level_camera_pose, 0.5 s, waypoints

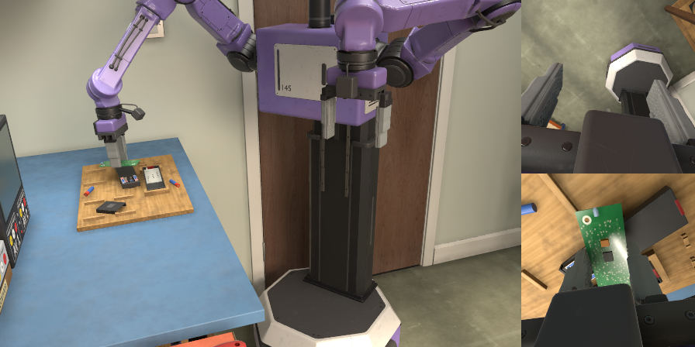R -412 457 1259, 4 100 -1, 10 1 100, 40. L 161 276 848, 0 100 0, -81 0 59, 94. Camera 526, -1 38 93, 100 4 0
R397614565504600499510501600040 L540569462500600500419500559094

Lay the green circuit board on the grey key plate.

R407615561501600499586500550034
